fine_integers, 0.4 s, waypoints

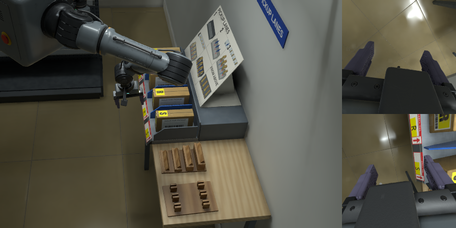R 294 -246 137, 24 6 -97, 72 -68 14, 94. L 537 315 154, 0 0 -100, 0 -100 0, 94. Base. Camera -671 -1137 1397, 58 40 -71, 62 -78 7
29444,-24574,13671,28147,12356,3811,9400,53688,31517,15377,31416,2,-1,9400,0,0,0

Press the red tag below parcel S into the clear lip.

done
